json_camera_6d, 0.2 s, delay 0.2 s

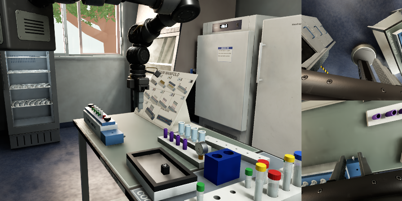R -53 21 1001, -1 98 20, 49 17 -86, 30. L -722 -338 1222, 0 98 20, 96 6 -28, 110. Base. Camera 362, 0 -98 -20
{"right": {"position": [-0.053, 0.021, 1.001], "rotation": [0.874, -0.090, 0.478, 0.486, 0.174, -0.856], "gripper": 0.030}, "left": {"position": [-0.722, -0.338, 1.222], "rotation": [0.286, -0.188, 0.940, 0.958, 0.057, -0.280], "gripper": 0.110}, "base": [0.000, 0.000, 0.000]}

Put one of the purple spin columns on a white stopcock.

{"right": {"position": [0.037, 0.042, 0.964], "rotation": [0.880, -0.094, 0.465, 0.474, 0.171, -0.864], "gripper": 0.034}, "left": {"position": [-0.722, -0.338, 1.222], "rotation": [0.285, -0.188, 0.940, 0.958, 0.058, -0.279], "gripper": 0.110}, "base": [0.000, 0.000, 0.000]}
